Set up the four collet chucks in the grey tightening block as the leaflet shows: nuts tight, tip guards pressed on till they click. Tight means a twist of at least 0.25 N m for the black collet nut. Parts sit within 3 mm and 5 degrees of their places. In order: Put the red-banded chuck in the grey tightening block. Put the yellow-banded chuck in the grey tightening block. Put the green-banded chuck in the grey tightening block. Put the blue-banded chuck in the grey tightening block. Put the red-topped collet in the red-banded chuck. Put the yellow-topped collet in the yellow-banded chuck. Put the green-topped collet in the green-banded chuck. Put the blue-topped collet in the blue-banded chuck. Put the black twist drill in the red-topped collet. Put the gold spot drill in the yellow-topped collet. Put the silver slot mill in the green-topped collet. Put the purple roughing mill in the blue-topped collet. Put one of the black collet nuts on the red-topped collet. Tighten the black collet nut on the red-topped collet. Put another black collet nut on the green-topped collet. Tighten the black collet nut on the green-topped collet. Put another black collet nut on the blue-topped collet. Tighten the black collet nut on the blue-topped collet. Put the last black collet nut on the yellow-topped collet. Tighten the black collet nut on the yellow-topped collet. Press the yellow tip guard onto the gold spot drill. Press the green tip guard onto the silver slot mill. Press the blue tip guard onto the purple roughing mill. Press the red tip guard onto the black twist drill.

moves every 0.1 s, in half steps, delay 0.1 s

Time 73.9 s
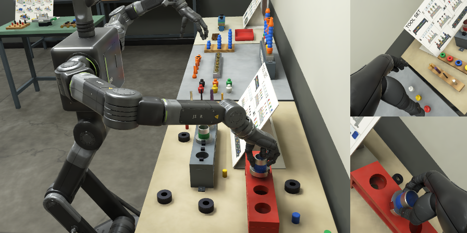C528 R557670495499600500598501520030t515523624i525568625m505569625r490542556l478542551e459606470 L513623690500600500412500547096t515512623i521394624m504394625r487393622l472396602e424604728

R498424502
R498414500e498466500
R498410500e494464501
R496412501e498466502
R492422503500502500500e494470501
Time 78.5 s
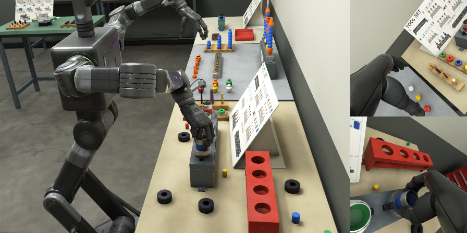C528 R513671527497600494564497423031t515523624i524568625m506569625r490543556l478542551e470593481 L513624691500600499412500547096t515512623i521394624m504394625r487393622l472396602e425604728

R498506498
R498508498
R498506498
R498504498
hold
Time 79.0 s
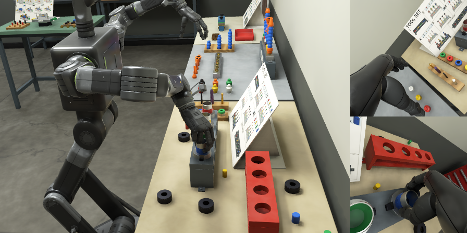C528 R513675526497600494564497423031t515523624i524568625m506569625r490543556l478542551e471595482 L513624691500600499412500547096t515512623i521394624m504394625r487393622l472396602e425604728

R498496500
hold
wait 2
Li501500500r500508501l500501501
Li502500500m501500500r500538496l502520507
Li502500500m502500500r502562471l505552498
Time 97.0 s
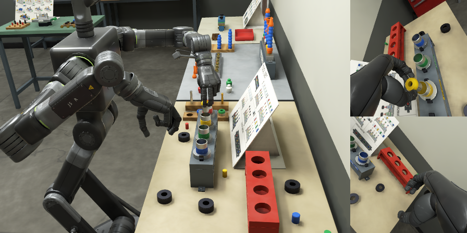C528 R482623468500600500598500521048t515515624i524578625m506579626r490541566l479539560e394616455 L520656576500600500480500598024t515474625i524434626m506435625r490457556l478458551e501620675

hold
hold
hold
hold
L497496504
hold
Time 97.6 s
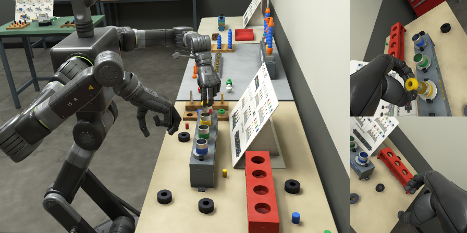C528 R482623468500600500598500521048t515515624i524578625m506579626r490541566l479539560e394616455 L520656576500600500480500598024t515474625i524434626m506435625r490457556l478458551e501619676

Lt503483495
hold
hold
L500518500498500500500
L500538500
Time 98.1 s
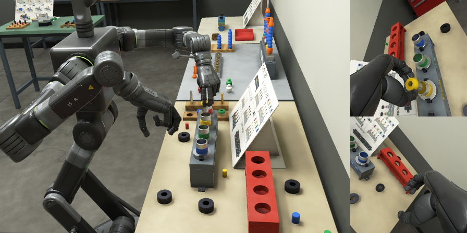C528 R482623468500600500598500521048t515515624i524578625m506579626r490541566l479539560e394616455 L520657576500600500480500598024t516474624i524434626m506435625r490457556l478458551e501620676

L500546502498500500500
L500536502
L500526502
L498518502
hold
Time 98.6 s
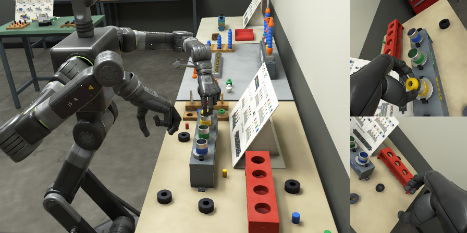C528 R482623468500600500598500521048t515515624i524578625m506579626r490541566l479539560e394616455 L520666576500600499480501598024t516474624i524434626m506435625r490457556l478458551e500625676

L498502502
hold
Lt501483496i498510497m500506498
hold
Lt500491498i499505499m500503499
Lt501500500i501500500m500501500
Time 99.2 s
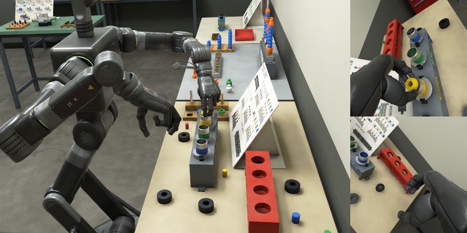C528 R482623468500600500598500521048t515515624i524578625m506579626r490541566l479539560e394616455 L520666576500600499480501598024t515474625i524434626m506435625r490457556l478458551e500625676

Lt500501500i500499500m500499500
Lt500501500i500498500m500498500
Lt500501500i500498500m500497500
Lt500502500i500497500m500496500
Lt500507499i500491499m500491500r500502504l500501503
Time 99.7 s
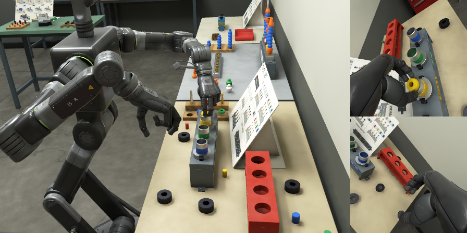C528 R482623468500600500598500521048t515515624i524578625m506579626r490541566l479539560e394616455 L520666576500600499480501598030t516477625i525432626m506433625r490457556l478458551e500625676

Lt500510499i499488499m500488500r500501503
Lt500508500i499491500r500502506l501502506
Lr500500504l500501503
Lr500500504l500500503
Lr500500502l500500502
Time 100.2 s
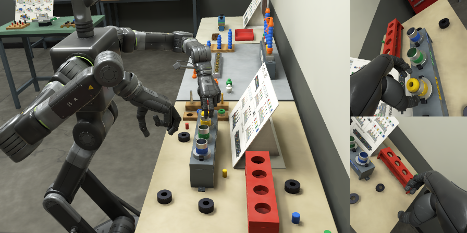C528 R482623468500600500598500521048t515515624i524578625m506579626r490541566l479539560e394616455 L520666576500600499480501598052t515487625i524420625m506420625r490459562l478460556e500625676

Lr500500502
L498496502t500499500l501500501
L498494502r500501501l501500501
L500490502r500501501
L501480504r500501501l500500501
L501460506
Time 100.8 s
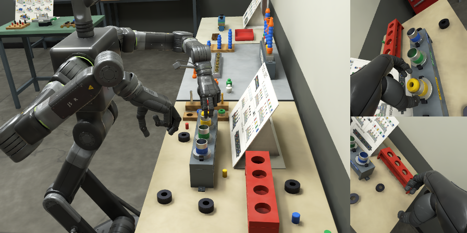C528 R482623468500600500598500521048t515515624i524578625m506579626r490541566l479539560e394616455 L520665576500600499480501598052t515487625i524420625m506420625r490459565l479460559e500625676

L505450522r500500501
L514454547e490474532
L524472574e477478555
L533484597
L536496608
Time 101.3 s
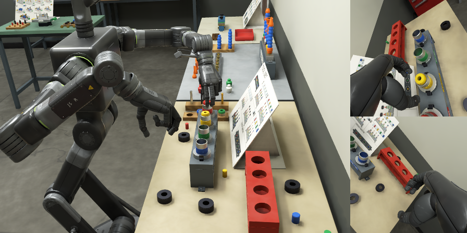C528 R482623468500600500598500521048t515515624i524578625m506579626r490541566l479539560e394615455 L523656586500600499480501598052t515487625i524420625m506420625r490460566l478460559e496620686

L537504612502500500500
L537516610
L536528608
L536540604
L536550602
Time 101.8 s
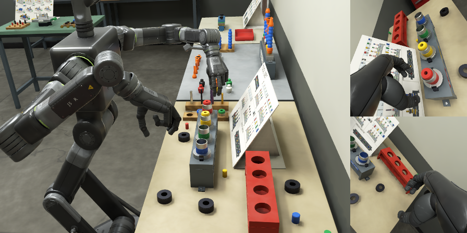C528 R482623468500600500598500521048t515515624i524578625m506579626r490541566l479539560e394616455 L534661615500600500480501598052t515487625i524420625m506420625r490460566l478460559e485622701

L533558598e464510533
L533564595
L527574581
L521586564
L513584541
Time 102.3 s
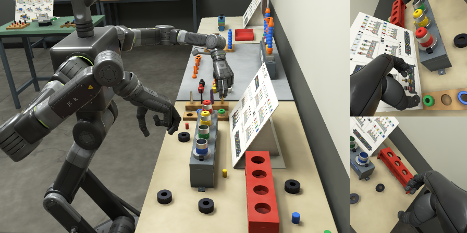C528 R482623468500600500598500521048t515515624i524578625m506579626r490541566l479539560e394615455 L540676635500600499480501598052t515487625i524420625m506420625r490460566l478460559e478626707

L507572521
L503546506
L500522502
hold
hold
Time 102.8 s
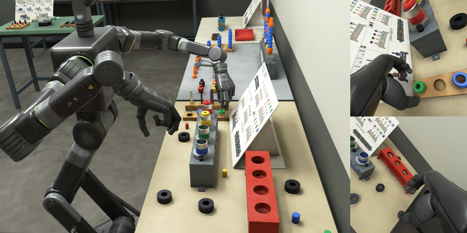C528 R482623468500600500598500521048t515515624i524578625m506579626r490541566l479539560e394615455 L542689639500600500480500598052t515487625i524420625m506420625r490460566l478460559e477630706

hold
L498518500t500494500i500506500m500505500
L498536500t500489500i500511500m500511500
L498548500t500488500i500512500m500512500
L500540502t500489500i500511500m500511500e503510494
L500526502t500497499i500502499m500501499
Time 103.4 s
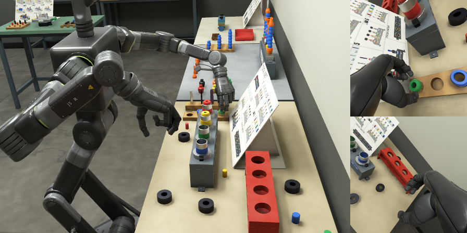C528 R482623468500600500598500521048t515515624i524578625m506579626r490541566l479539560e394615455 L542696639500600500480500598029t515476625i524431626m506431625r490460566l478460559e477633705

Lt500494498i500504499m500502499r500500498l501500499
Lt500492498m500503499r500500497l500500498
Lt501491498i499505499r500500497l500500497
Lt501490498i499506499m500504499r500500497
Lt501489498i499507499m500505499r500500497l501499498
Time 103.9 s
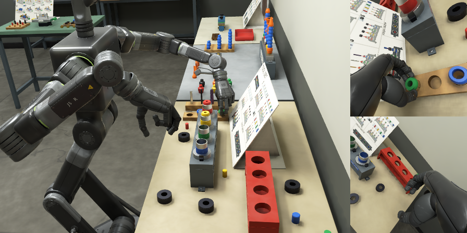C528 R482623468500600500598500521048t515515624i524578625m506579626r490541566l479539560e394615455 L542698639500600500480500598026t515474624i524433625m506433625r490460563l478460557e477633705

Lt501488497i499507498r500500497l501499498
Lt502486496i499508498m500506498r500500497l500499498
Lt502484496i498508498m500507498l500500498
Li498509498r500499498l500500498
hold
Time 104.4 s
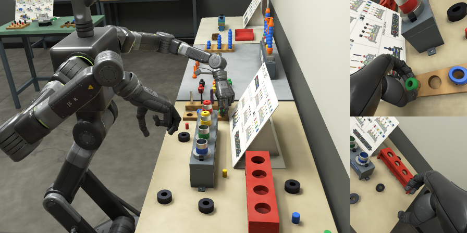C528 R482623468500600500598500521048t515515624i524578625m506579626r490541566l479539560e394615455 L542698639500600500480500598025t515474624i524433625m506434625r490459559l479459553e477633705

L500488502r500499498l500499498
L500466502
L501436496
L500412488r499499499
L500402470
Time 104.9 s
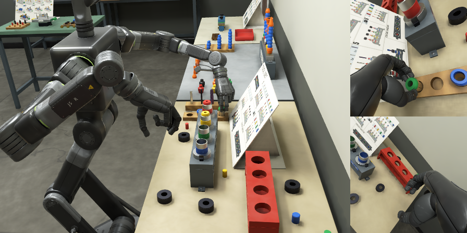C528 R482623468500600500598500521048t515515624i524578625m506579626r490541566l479539560e394615455 L542690638500600500480500598025t515474624i524433626m506434625r490459557l478458551e477630706

L501404447
L504422423e540476470
L506440406e549482457
L504456397e553486447
L502462393
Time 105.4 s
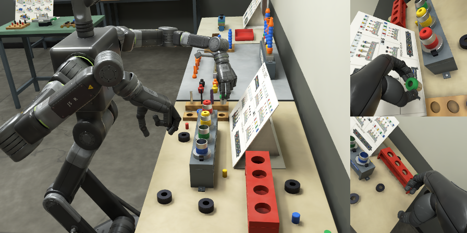C528 R482623468500600500598500521048t515515624i524578625m506579626r490541566l479539560e394616455 L543671621500600500480500598025t515474624i524433626m506434625r490458556l478458551e487624698

L498464391
L490464394
L480464396
L472464397
L465464400e536480435
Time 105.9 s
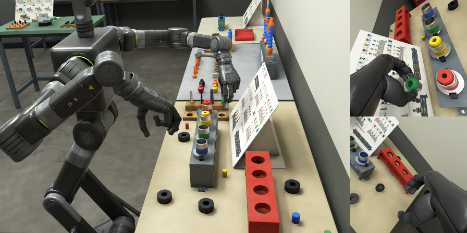C528 R482624468500600500598500521048t515515624i524578625m506579626r490541566l479539560e394616455 L540663594500600500480500598025t515473624i524433626m506434625r490458556l478458551e498622682

L457464401e532476437
L449464406
L444466409
L440466411
L438468411
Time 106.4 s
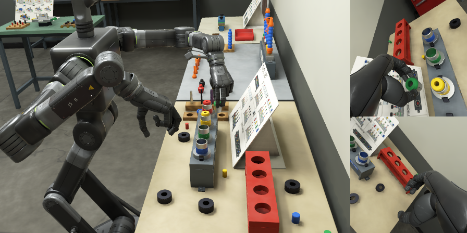C528 R482624468500600500598500521048t515515624i524578625m506579626r490541566l479539560e394616455 L529655570500600500480500598025t515473624i524433626m506434625r490458556l478458551e505617666

L443474419
L450486430
L463504450e506492457
L478526473
L490530489
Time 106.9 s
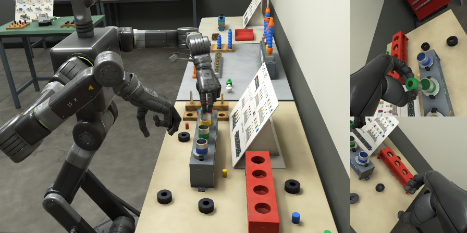C528 R482623468500600500598500521048t515515624i524578625m506579626r490541566l479539560e394615455 L517652552500600500480500598025t516473624i524433626m506434625r490458556l478458551e507615654

L496520499
hold
hold
hold
L498516502498500500500
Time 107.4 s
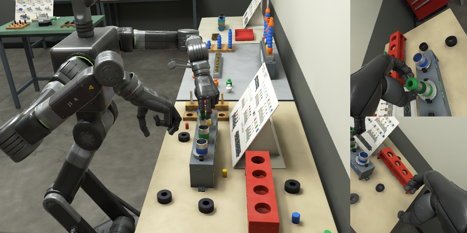C528 R482623468500600500598500521048t515515624i524578625m506579626r490541566l479539560e394615455 L516656551500600500480500598025t516473624i524433626m506434625r490458556l478458551e507617653

L499536504
L499544504498500500500
L500534502
L500524502
L500516502
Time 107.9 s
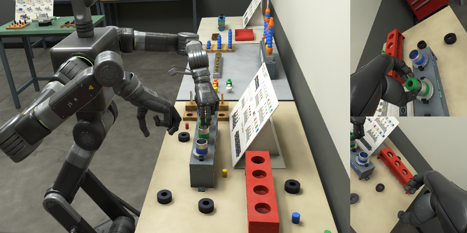C528 R482623468500600500598500521048t515515624i524578625m506579626r490541566l479539560e394615455 L516665551500600499480501598025t516473624i524433626m506434625r490458556l478458551e506622654

L498508502
hold
hold
Lt501489497i499507498m500505498
Lt500496499i500502499m500502499
Lt500501500i500499500m500499500
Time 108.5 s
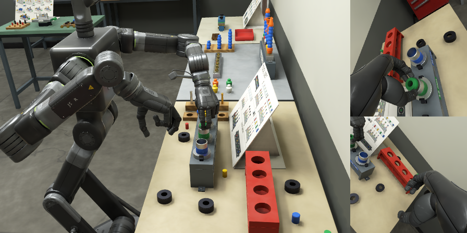C528 R482623468500600500598500521048t515515624i524578625m506579626r490541566l479539560e394615455 L516666551500600499480501598025t516474624i524433626m506434625r490458556l478458551e506623654

Lt500501500
Lt500501500i500498500m500498500
Lt500502500i500497500m500497500
Lt500505500i500494500m500494500r500501501l500501501
Lt500510500i500490500m500489500r500503503l500502504
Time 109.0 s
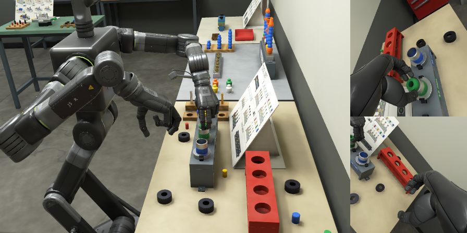C528 R482623468500600500598500521048t515515624i524578625m506579626r490541566l479539560e394615455 L516666551500600499480501598031t515477624i524430626m506431625r490458556l478458551e506623654

Lt500509500i500491500m500490500r500501506l500501503
Lr500500505l501502503
Lr500501503l501501504
Lr500500502l501501504
Lr500500502l500499503
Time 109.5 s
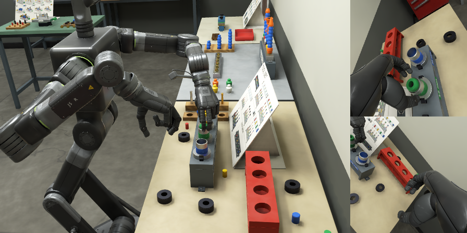C528 R482623468500600500598500521048t515515624i524578625m506579626r490541566l479539560e394615455 L516666551500600499480501598051t515486624i524420626m506420625r490461563l479461558e506623654

Lr500500502l500500502
L498496502r500500502
L498492502
L501486504
L499468506
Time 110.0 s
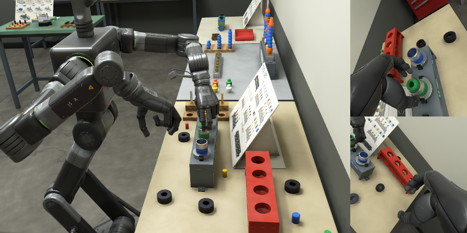C528 R482623468500600500598500521048t515515624i524578625m506579626r490541566l479539560e394615455 L516665551500600499480501598052t515487624i524420626m506420625r490460566l478461560e506623654

L500452512
L499448536
L501460566
L501474597e485482583
L499480615
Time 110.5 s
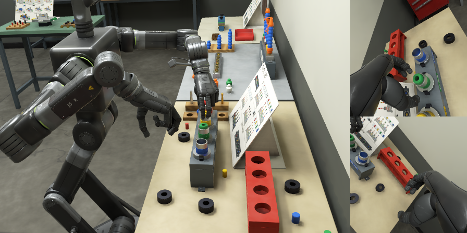C528 R482623468500600500598500521048t515515624i524578625m506579626r490541566l479539560e394615455 L517655565501600498480502598052t515487624i524420626m506420625r490460566l478461560e505618665

L498486621502500500500
L500492621
L500498619502500502500
L500504619
L500514619
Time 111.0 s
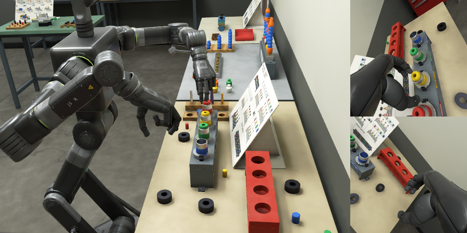C528 R482623468500600500598500521048t515515624i524578625m506579626r490541566l479539560e394615455 L516654592500600499480501598052t515487624i524420626m506420625r490460566l478461560e493618691

L500520621e427496590
L500528619
L501532617
L501540613
L501546611
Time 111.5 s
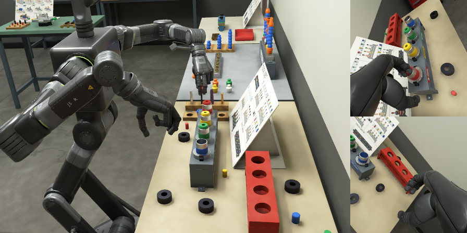C528 R482623468500600500598500521048t515515624i524578625m506579626r490541566l479539560e394616455 L517663624500600499480501598052t515487624i524420626m506420625r490460566l478461560e474618711

L501558603
L502572593
L501586570
L502596548
L501586524
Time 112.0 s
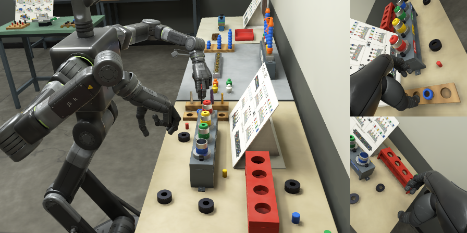C528 R482623469500600500598500521048t515515624i524578625m506579626r490541566l479539560e394616455 L517682642500600499480501598052t515487624i524420626m506420625r490460566l478461560e461620719

L501566510
L500534502
hold
L500502500
hold
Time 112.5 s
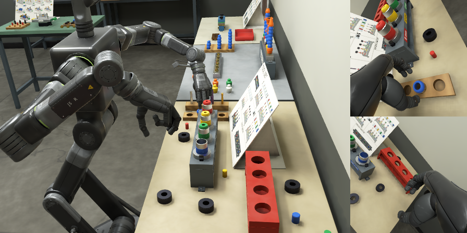C528 R482623468500600500598500521048t515515624i524578625m506579626r490541566l479539560e394616455 L517689642500600499480501598052t515487624i524420626m506420625r490460566l478461560e461623719

L500500502
L500508502t500494500i500506500m500506500
L500526500t500489500i500512500m500511500
L502542500t500488500i500513500m500512500e507508495
L502546500t500489500i500506500m500511500
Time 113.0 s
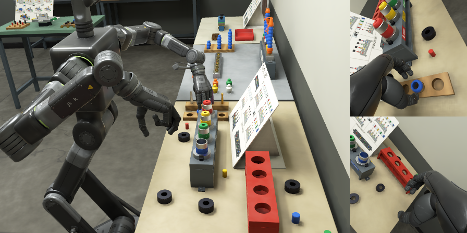C528 R482623468500600500598500521048t515515624i524578625m506579626r490541566l479539560e394616455 L517694642500600500480500598032t515477624i524431626m506430625r490460566l478461560e462624718

L502534500t500497500i500506500m500505500
L500518500t500497500m500504500
Lt500496499i499503499m500502499
Lt501489497i499504498m500504498r500499498l501499498
Lt501488497i499505498m500505498r500500497
Lt502487497i499507498m500506498r500500497l501500497
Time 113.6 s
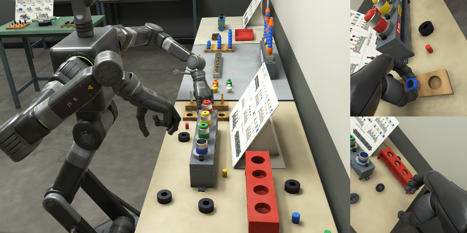C528 R482623468500600500598500521048t515515624i524578625m506579626r490541566l479539560e394616455 L517698642500600500480500598025t515474624i524433625m506434625r490460564l479461559e463625717

Lt502487497m500507498r500500497l500500498
Lt502486497i498508499m500508498r500500497l500500498
Lt502484496i498509498r500500497l501499498
hold
Lt502483496m499508497r500499497l500499498
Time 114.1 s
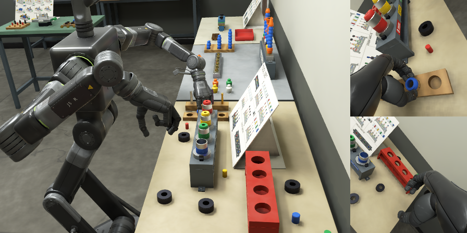C528 R482623468500600500598500521048t515515624i524578625m506579626r490541566l479539560e394616455 L517698642500600500480500598025t515474624i524434626m506435626r490460560l479460555e462625717

L500498502
L500478502r500499498l500500498
L500452500
L499422492t501483495r500499499l500499498
L493406481
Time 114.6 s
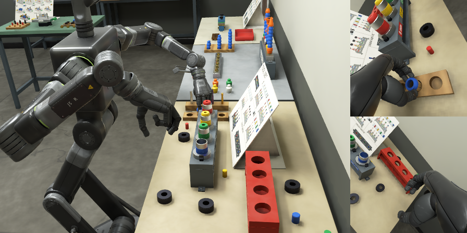C528 R482623468500600500598500521048t515515624i524578625m506579626r490541566l479539560e394616455 L517692642500600500480500598024t516474625i524434626m505435625r490459557l478459552e461623718

L484406458
L475416435r499499499
L466438414
L463456402e552502469
L462468396e563504459
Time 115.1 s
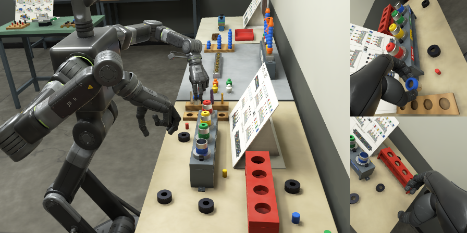C528 R482623468500600500598500521048t515515624i524578625m506579626r490541566l479539560e394615455 L511673628500600500480500598024t516474624i524434626m505435625r490458556l478458551e468620715

L462472396
L464472396
L468470393
L476470392t500484495
L482472391
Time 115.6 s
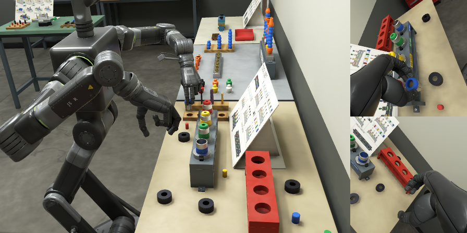C528 R482623468500600500598500521048t515515624i524578625m506579626r490541566l479539560e394615455 L502666601500600500480500598024t516474624i524434626m505435625r489457556l478458551e486623699

L490472390e575496399
L495470390
L504470391
L510472392
L518472393
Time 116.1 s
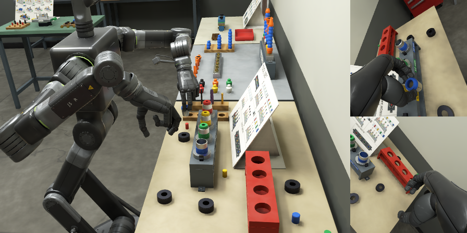C528 R482624468500600500598500521048t515515624i524578625m506579626r490541566l479539560e394616455 L501659571500600500480500598024t515474624i524434626m505435625r489457556l478458551e502622672

L524472392
L530472393
L531472397
L532472395e508472390
L531474397
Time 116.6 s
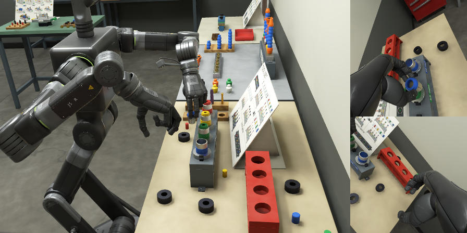C528 R482623468500600500598500521048t515515624i524578625m506579626r490541566l479539560e394615455 L507653546499600500480500598024t515474624i524434626m505435625r489457556l478458551e507617645

L528484409
L524496424
L516518453
L507532479
L503530496
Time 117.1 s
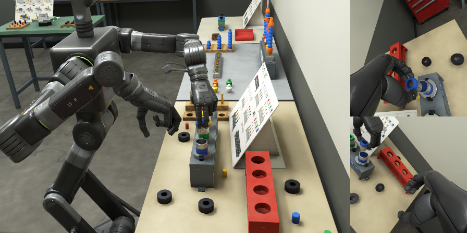C528 R482624468500600500598500521048t515515624i524578625m506579626r490541566l479539560e394615455 L513653527500600500480500598024t515474624i524434626m505435625r489457556l478458551e505617629

hold
hold
hold
L496516503498500500500
L494536503
